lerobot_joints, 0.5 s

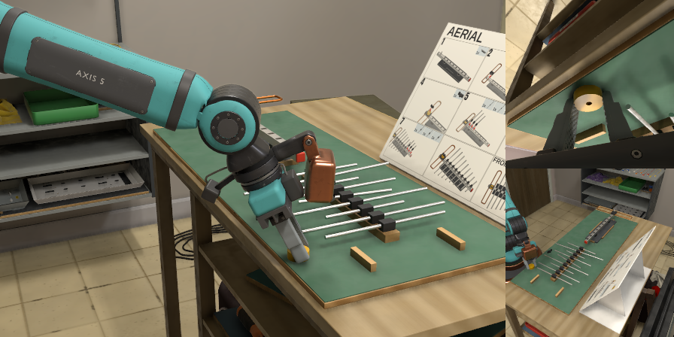R joints 28 -7 118 0 43 0, 594 -279 28, 38 -20 -90, 47 88 0, 30. Base. Camera 145 -1099 502, 39 85 -35, 91 -42 -3
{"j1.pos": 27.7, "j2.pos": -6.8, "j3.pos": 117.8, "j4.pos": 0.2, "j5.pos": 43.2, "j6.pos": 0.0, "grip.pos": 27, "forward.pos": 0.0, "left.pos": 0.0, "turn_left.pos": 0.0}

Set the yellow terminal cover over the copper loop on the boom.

{"j1.pos": 27.7, "j2.pos": -7.5, "j3.pos": 115.8, "j4.pos": 0.2, "j5.pos": 45.9, "j6.pos": 0.1, "grip.pos": 0, "forward.pos": 0.1, "left.pos": 0.1, "turn_left.pos": 0.0}
